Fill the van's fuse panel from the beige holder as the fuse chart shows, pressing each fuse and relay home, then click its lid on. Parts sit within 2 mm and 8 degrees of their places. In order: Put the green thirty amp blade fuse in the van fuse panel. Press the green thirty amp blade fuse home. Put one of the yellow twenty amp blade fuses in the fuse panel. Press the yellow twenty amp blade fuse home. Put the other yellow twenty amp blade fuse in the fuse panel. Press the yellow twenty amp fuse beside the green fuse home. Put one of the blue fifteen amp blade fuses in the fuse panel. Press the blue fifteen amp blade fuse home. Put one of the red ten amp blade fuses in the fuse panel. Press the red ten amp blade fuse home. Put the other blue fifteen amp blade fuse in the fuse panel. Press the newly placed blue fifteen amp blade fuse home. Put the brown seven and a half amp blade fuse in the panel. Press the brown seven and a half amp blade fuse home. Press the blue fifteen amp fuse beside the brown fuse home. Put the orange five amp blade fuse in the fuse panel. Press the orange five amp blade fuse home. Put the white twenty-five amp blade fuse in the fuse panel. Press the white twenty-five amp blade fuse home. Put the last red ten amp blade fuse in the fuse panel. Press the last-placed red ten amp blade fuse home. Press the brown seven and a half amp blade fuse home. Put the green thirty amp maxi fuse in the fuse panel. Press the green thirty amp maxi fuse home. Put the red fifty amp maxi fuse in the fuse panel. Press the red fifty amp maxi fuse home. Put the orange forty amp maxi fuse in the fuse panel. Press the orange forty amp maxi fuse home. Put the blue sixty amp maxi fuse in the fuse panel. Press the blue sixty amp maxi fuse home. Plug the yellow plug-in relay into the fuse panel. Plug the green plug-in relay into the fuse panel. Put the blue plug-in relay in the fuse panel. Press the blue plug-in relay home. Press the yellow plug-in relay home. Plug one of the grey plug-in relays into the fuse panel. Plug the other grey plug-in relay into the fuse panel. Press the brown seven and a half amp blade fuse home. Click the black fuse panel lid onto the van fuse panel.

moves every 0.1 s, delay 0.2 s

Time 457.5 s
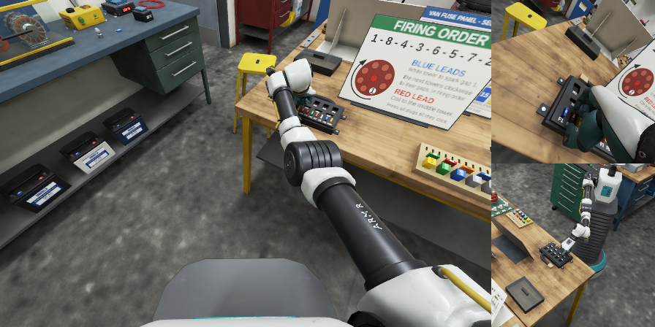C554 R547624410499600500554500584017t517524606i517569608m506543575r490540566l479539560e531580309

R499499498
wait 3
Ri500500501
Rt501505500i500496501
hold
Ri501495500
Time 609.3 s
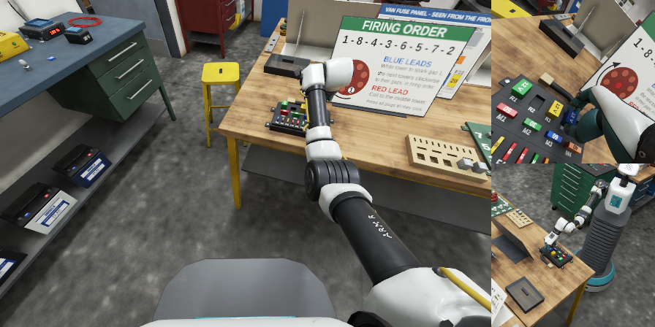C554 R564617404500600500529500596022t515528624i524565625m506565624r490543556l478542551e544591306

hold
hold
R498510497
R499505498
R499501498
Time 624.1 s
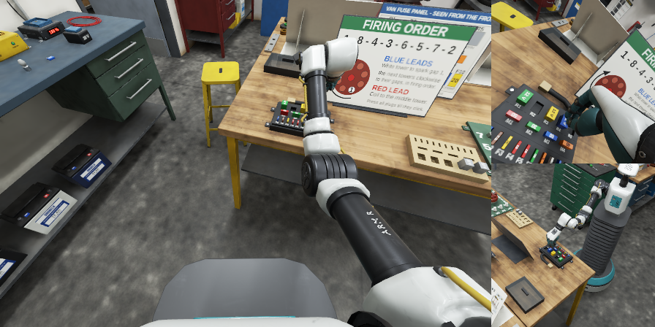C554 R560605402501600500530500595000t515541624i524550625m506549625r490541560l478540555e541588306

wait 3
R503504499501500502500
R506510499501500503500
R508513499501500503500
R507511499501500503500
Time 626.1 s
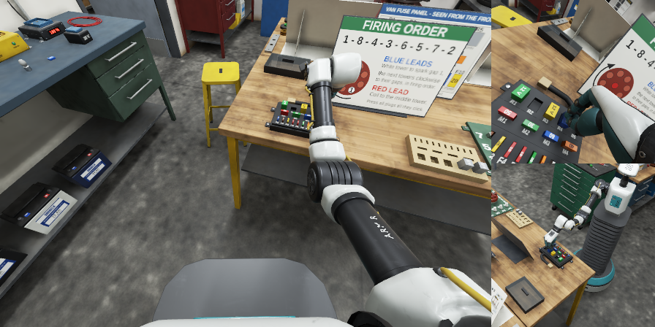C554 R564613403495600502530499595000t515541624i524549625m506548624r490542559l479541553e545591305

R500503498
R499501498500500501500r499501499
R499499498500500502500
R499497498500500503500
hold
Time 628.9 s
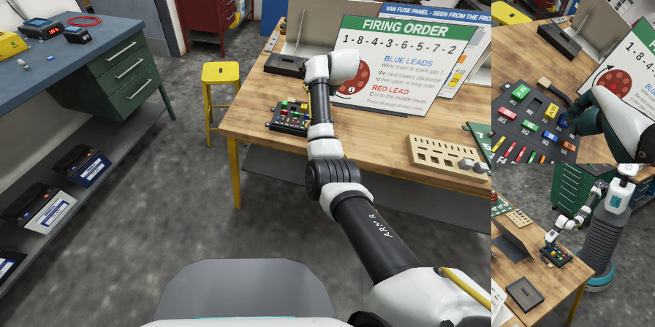C554 R564611402499600500530500595000t515542623i524549625m506548624r490543556l478542551e543590305

Rt500479501i500520500m500520501r500498507l501498507
Rl500499505
Rr500499503
Rl500500501
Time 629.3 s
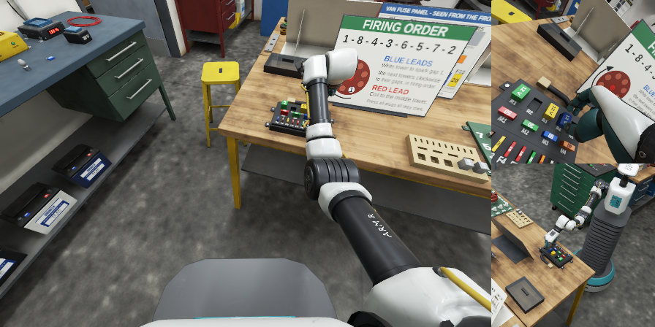C554 R563611402500600500530500595028t515526625i524569626m506568625r490541563l479539557e543590305

hold
hold
R499499499
R499503499
R499507499
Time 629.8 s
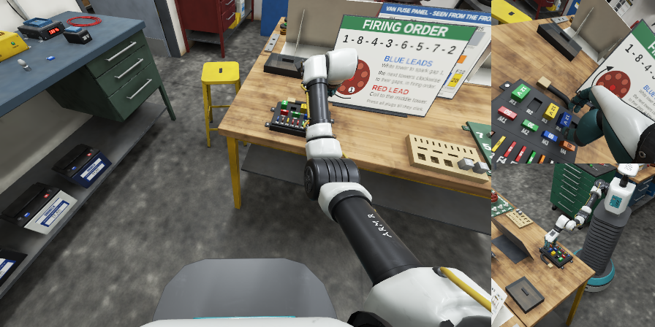C554 R563611402500600500530500595038t515520624i524573625m506573625r490540566l479539559e543590305

R499510498
R499510498
R499508499
R499506499
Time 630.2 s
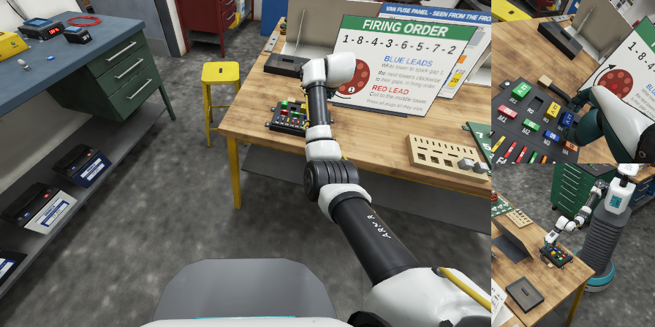C554 R563614402500600500530500595038t515520624i524573625m506573625r490540566l479539559e543591304

hold
hold
hold
hold
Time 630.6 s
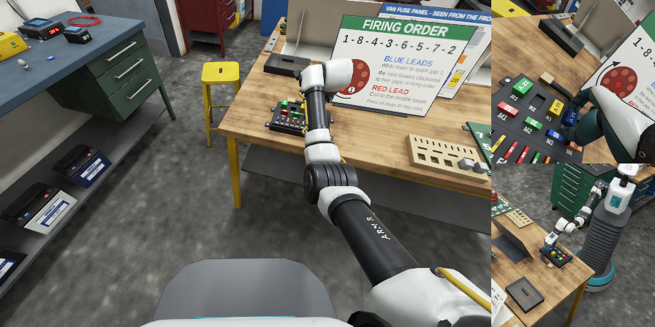C554 R563618402500600500530500595038t515520624i524573625m506573625r490540566l479539559e543592304

Rt500506500i500495500m500495500
hold
Ri500495500m500495500
Rt500504500i500495500m500495500
Rt500504500i500495500m500495500
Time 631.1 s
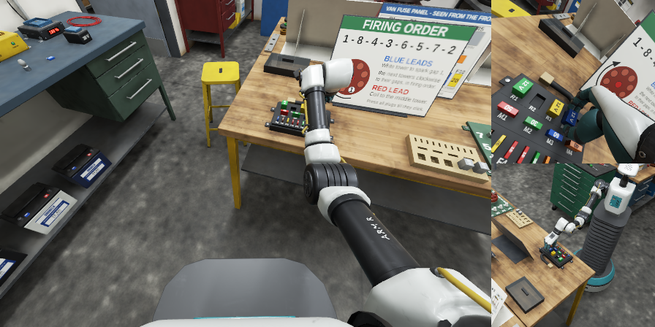C554 R563617402500600500530500595028t515526624i524568625m506568625r490540566l479539559e543592304

Rt499500500i500499500m500499500
Rt500505499i499497499m500498499r500500499
Rt501510497i499495498m500496497r500500497l500500498
Rt501513496i499493498m500493497l501500497
Rt501512497r500500497
Rt501512497r500500497l501501497
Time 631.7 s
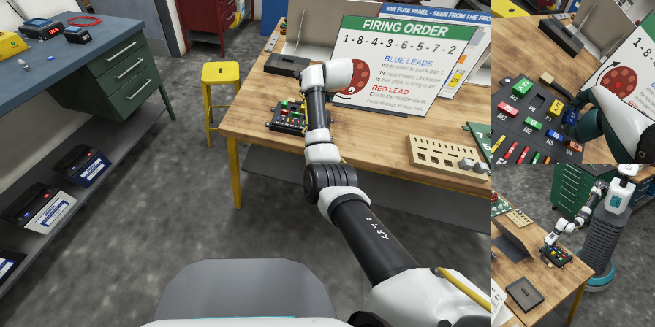C554 R563618402500600500530500595024t515528624i524566625m506567625r490540564l479539558e543592303

Ri499493498r500500497
Rr500500497l500500498
Rr500500497l500500498
hold
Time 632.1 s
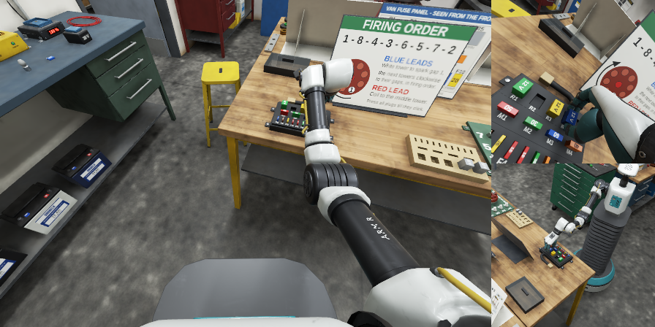C554 R563618402500600500530500595024t515528624i524566625m506567625r490540561l479540555e543592303

Rt501516496i499492498m500492498r500501498l500501498
R499498499499500501500t502526491i498486496m499487495
R499498499499500502500t503533486i498483494m499483493l500501499
R499498498498500503500i498482494r499501499l500501499
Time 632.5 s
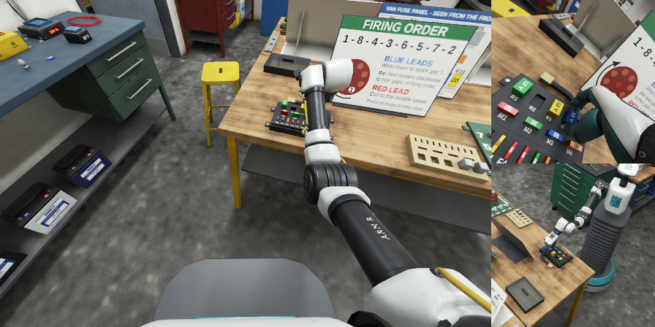C554 R563618402500600500530500595023t515528624i524566625m506566625r490541558l479540552e543592304

Rt504533486m500483493
R498499498499500502500r500501499
Rr500502499
hold
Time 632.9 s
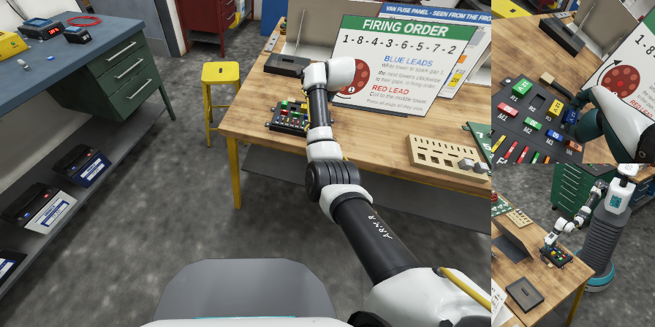C554 R563617402497600498530502595022t516529624i525566625m507566625r490541557l478541551e544591304

hold
R497502498
R498505498
R498508497
R498511497498500501500
R498515498
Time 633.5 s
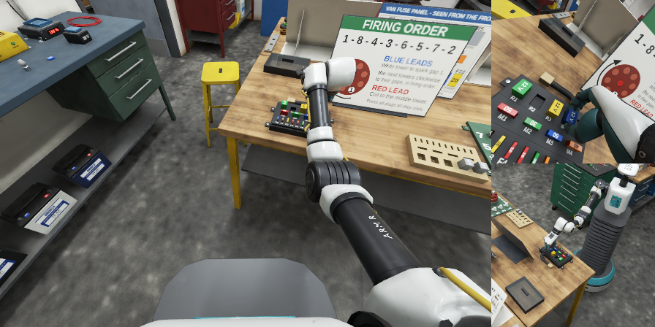C554 R563618402497600499530502595022t516529624i525566625m507566625r490543556l478541551e544591304

R498517498
R498517497
hold
hold
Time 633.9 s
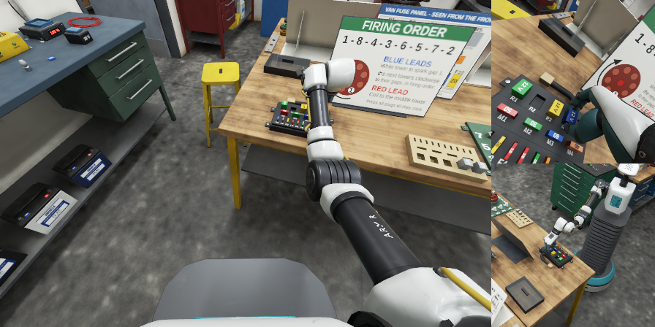C554 R564618404496600499531502595022t516529624i525566625m507566625r490543556l478541551e545591306

R498517497498499502500
R498517496498499503500
R499516496498500504500
R499514496498500504500
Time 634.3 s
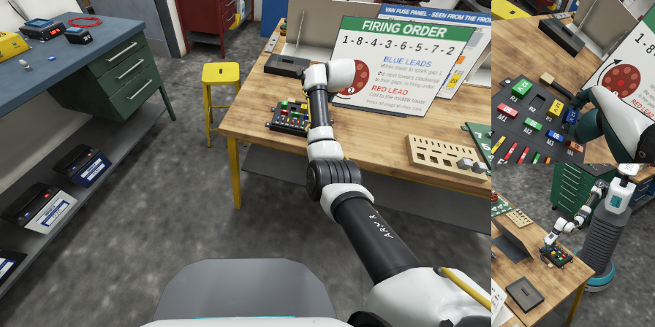C554 R564619404495600500530502595022t516529624i525566625m507566624r490543556l478541551e545591305

hold
hold
hold
R497508497499500500500
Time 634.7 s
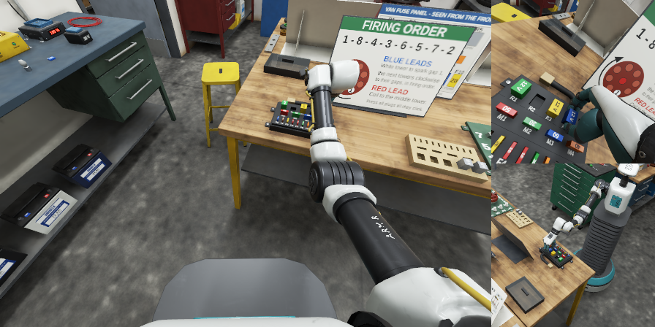C554 R564619403492600500530503595022t516529624i525566625m507566625r490543556l478541551e546591305

R498504498
R498500498
R499497498
R499495498
R499494498
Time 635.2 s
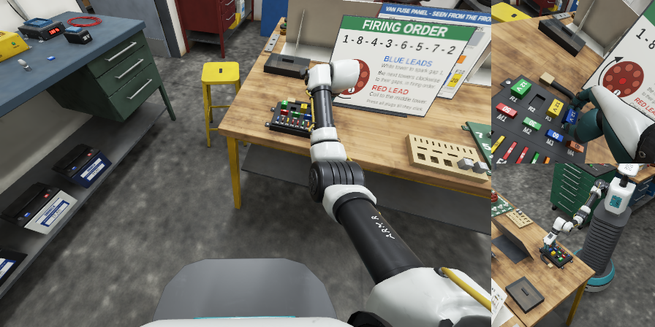C554 R564619403492600499530504595022t516529624i525566625m507566625r490543556l478541551e546591304

hold
hold
R499496498t501517495i498491498m499491497
R499498499t500499500i500499500m500499500
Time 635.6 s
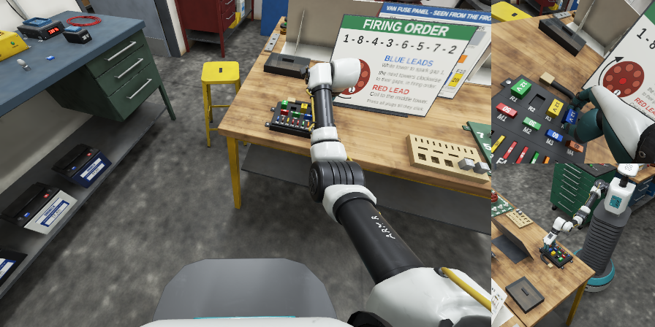C554 R564618402492600498530504595022t516529624i525566625m507566625r490543556l478541551e546591304

Rt500498500i500502500m500502500
Rt500496500i500504500m500504500
Rt500495500i500505500m500505500r500499502l500499501
Ri499504499r500500504l500499504
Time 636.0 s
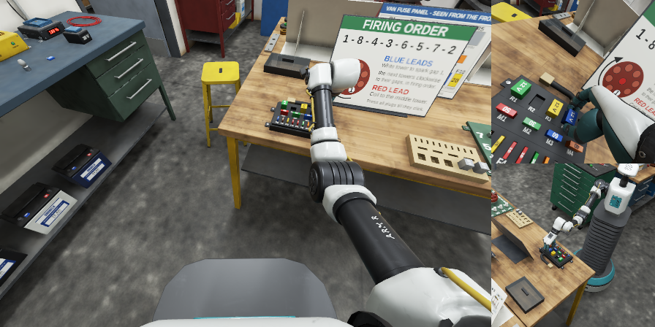C554 R564618402492600499530504595027t516527624i525568626m507568626r490543556l478541551e546591304

Ri499501500m499501500r500499503l500499503
Rt499499500r500498506l501499505
Rr500498505l501499504
R499495498500500499500r500499505l501499504
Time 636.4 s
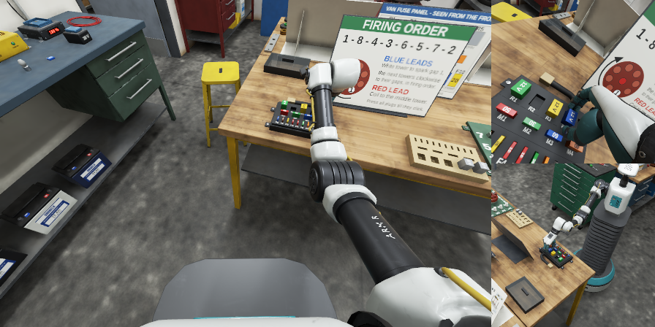C554 R564618402492600499530504595035t516522624i524572626m506572626r490541561l478540555e546591304

R499488498500500498500r500500502l500500502
R496483499501500496500r500500502
R493482500501500495500l500500501
R489487501500500496500
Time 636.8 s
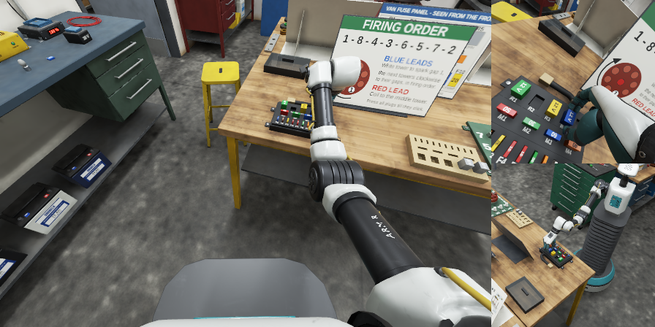C554 R564615402494600499530503595035t515522624i524571626m506572626r490540565l478539559e545590305

R485492503500500496500
R482497505500500496500
R480498505500500496500
R483502504500500497500
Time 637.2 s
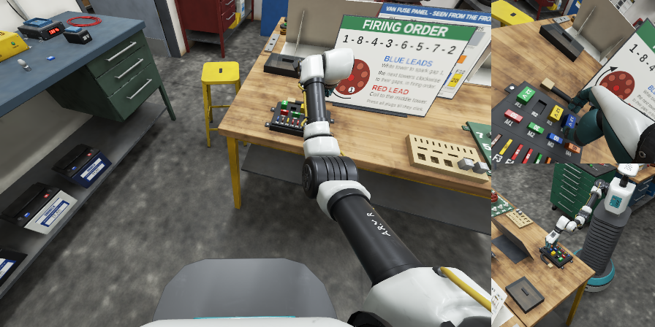C554 R560612404499600499530501595034t515522624i524571626m506572626r490540566l478539560e542589306

R488508502
R494513501
R498513499
R499509499
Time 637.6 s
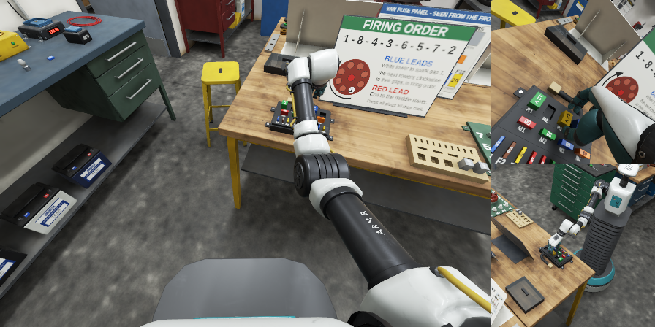C554 R554615405503600499530500595034t515522624i524571626m506572626r490540566l478539560e537588306

R499504499
hold
R499498498
hold
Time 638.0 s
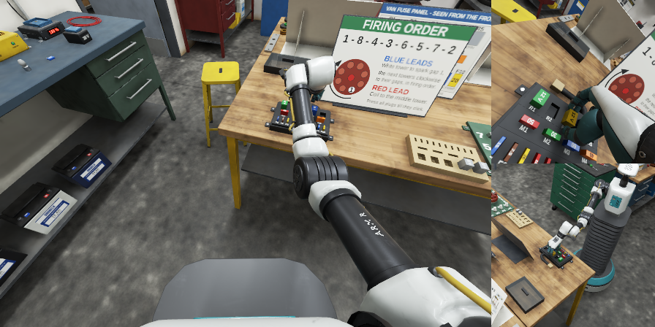C554 R554618406502600499530500595034t515522624i524571626m506572626r490540566l478539560e537589305

hold
Rt500504501i500494500m500494500
hold
Rt500505500i500494500m500494500
Rt500506499i500499499m500499499
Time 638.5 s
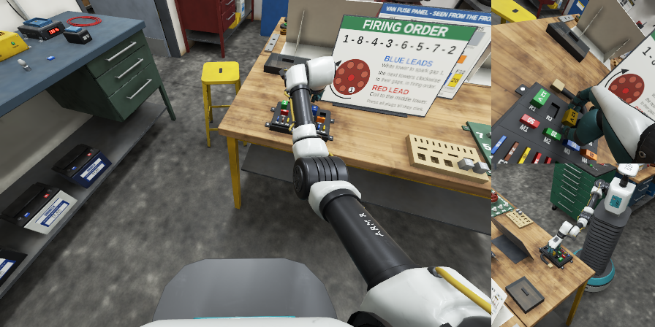C554 R554618405502600499530500595030t515524625i524569626m506569626r490540566l478539560e537589305

Rt500506499
Rt500506498i499494498m500495498
Rt502518494i498487497m499488496r500500497l500500498
Rt503530488i497480494m499482493l501500497
R499498499t504533486i497480493m499481492r500500497
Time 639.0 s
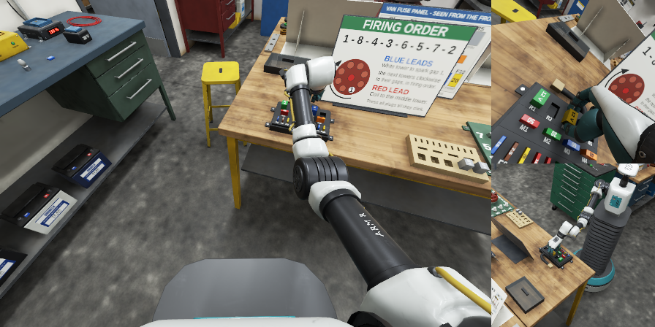C554 R554618405502600499530500595023t515528624i524567625m506567625r490540566l478539559e537589305

R499500498r500500497l501501497
R500503498500500501500i498481494r500500497
R500506498500500503500r500500497l500500498
R500508497500500504500r500500497l500500498
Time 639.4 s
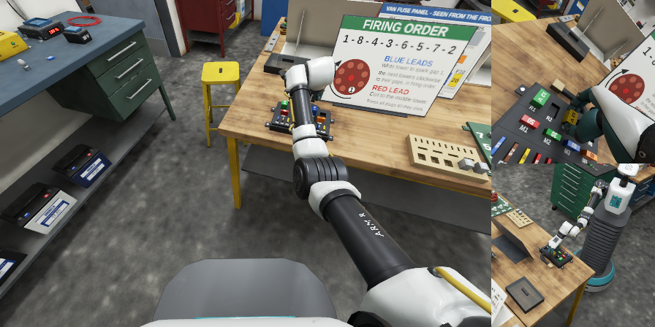C554 R554618405502600500530500595022t515529624i523566625m506566625r490540562l479540556e537589305

R500511497500500504500
R499514497499500504500r500501497l500501498
hold
hold
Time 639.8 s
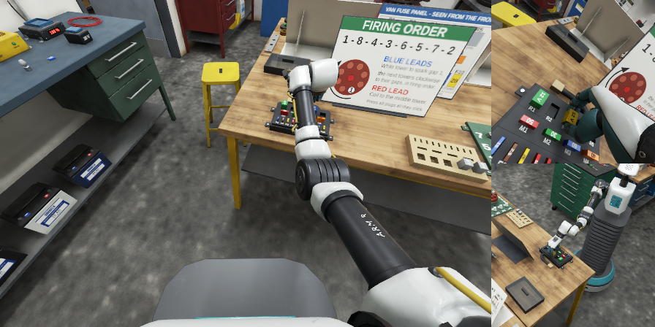C554 R555619406498600502530499595021t515529624i524565625m506565625r490540559l479540553e538590306

R498509498498500499500t504533486r499501499l500501498
R498505498498500498500
R498501498498499498500
R499497498499499498500r500502499
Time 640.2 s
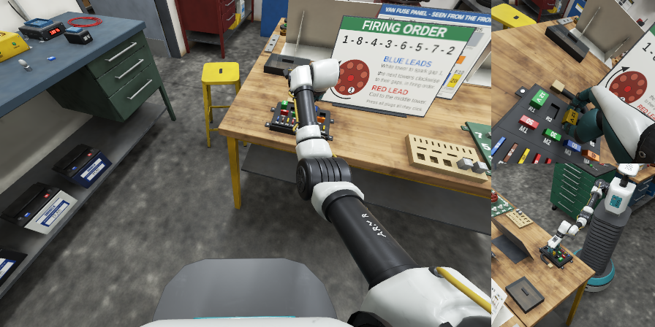C554 R555619406498600501531500595022t515529624i524565625m506565625r490542557l478541551e539589306

R499496498
R499495498500500499500
hold
hold
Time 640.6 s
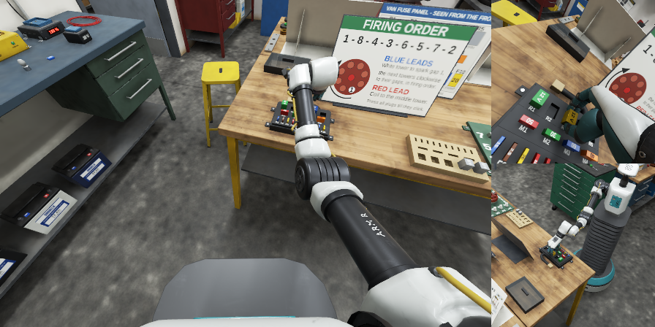C554 R555618405499600500530500595022t515528624i524565625m506565625r490543556l478542551e538589305

R499497498t501518495i498491498m500491497
R499498498t500499500i500499500m500499500
Rt500498500i500502500m500502500
Rt500496500i500504500m500504500
Rt500495499i500506499m500506499r500499502l500499501
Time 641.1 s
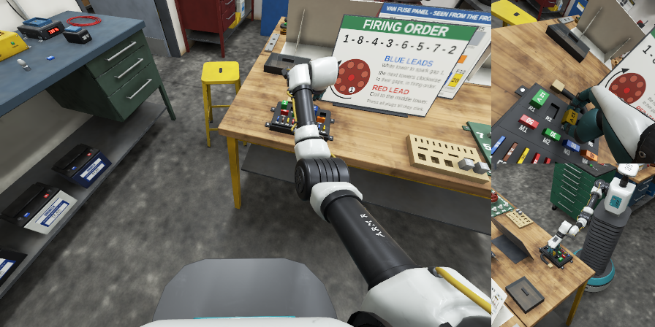C554 R554618405500600500530500595025t515527624i524566626m506567626r490543556l478542551e538590305

Rt500495500r500496504l501498505
Rt500498501i500502500m500502500r500499505l500499504
Rr500499503l501498504
Rt500501500m500499500r500501504l501499504
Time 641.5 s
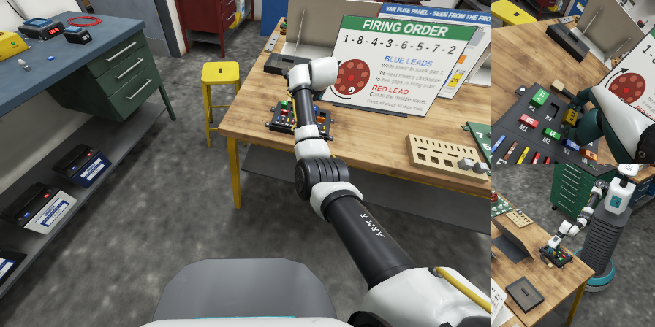C554 R554618405500600500530500595036t515522624i524572625m506573625r490541559l478540553e538590305

R499492499m500499500l501499504
R499481499r500501503l500501503
R502469497t500498500i499501500m500502500r500500502l500500501
R508460493l500500501
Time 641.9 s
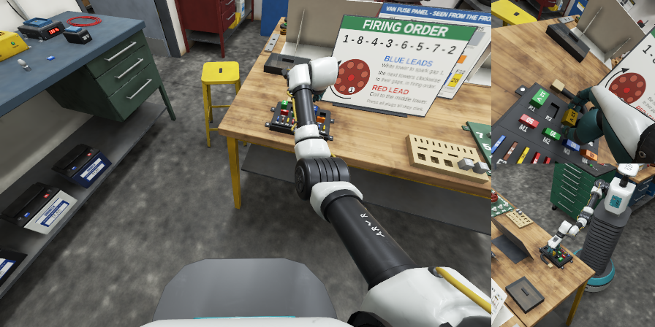C554 R554617405500600500530500595034t515522624i524572626m506572625r490541563l479539558e538589306

R521464486r500499501
R535474479i500501500r500499501
R546487473t500499500
R549494471500501500500
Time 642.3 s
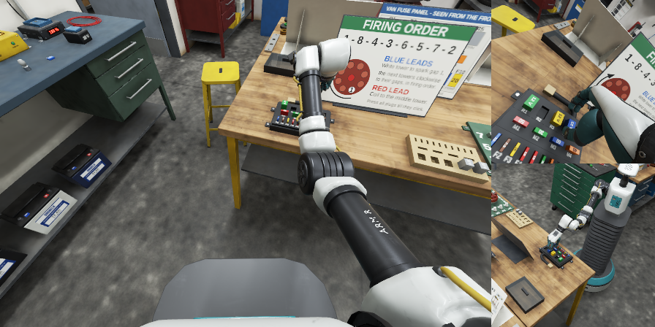C554 R560604402500600500530500595037t515521624i523573626m506574625r490541565l479539559e543588306

R550497471
R549498471
R549498471
R548499471499501500500
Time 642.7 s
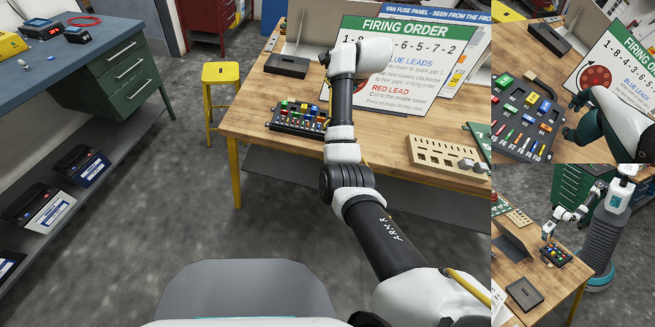C554 R580602391500600501531500595038t515520624i523574626m506574625r490540566l479539560e558594300

R548500471
R549500471
R549501471500501500500
R549500471
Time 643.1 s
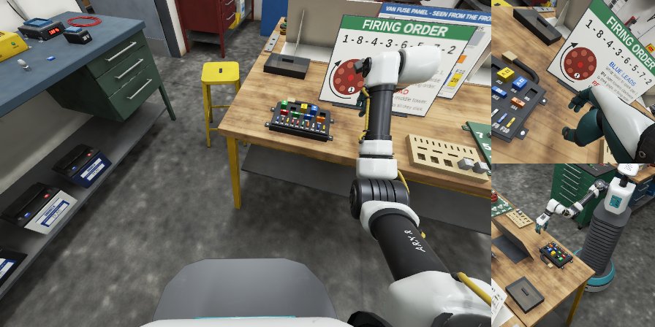C554 R600602380500600500531500595038t515520624i523574626m506574625r490540566l479539560e576597291

R548500472
R548499472500501499500
R548501471
R549501471
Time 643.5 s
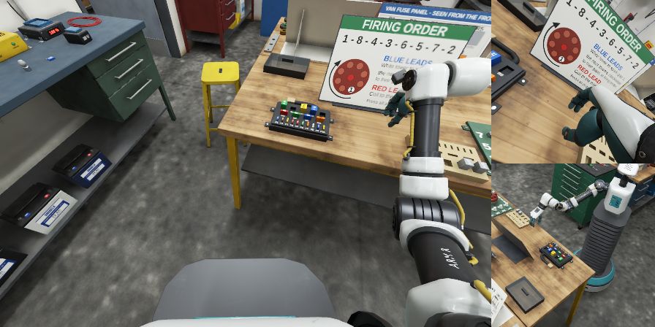C554 R617603370500600500532500595038t515520624i523574626m506574625r490540566l479539560e590596282

R549500471
R549500471500501500500
R548500471
R549500471
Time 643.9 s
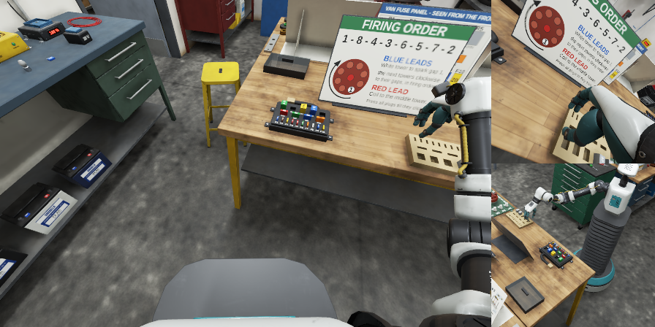C554 R637604360500600499533500594038t515520624i523574626m506574625r490540566l479539560e606589268

R546500473
R542501475
R537502477
R530503481
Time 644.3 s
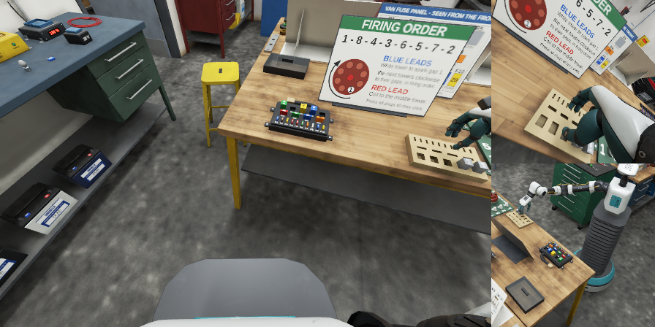C554 R659605348500600499534501594038t515520624i523574626m506574625r490540566l479539560e616577255

R522504486501501499500
R514506490
R507505493
hold
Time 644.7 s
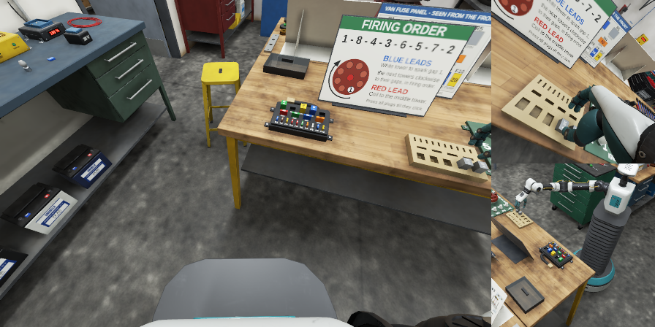C554 R670607342500600500534500594038t515520624i523574626m506574625r490540566l479539560e618574253

R499499498
hold
hold
hold
hold
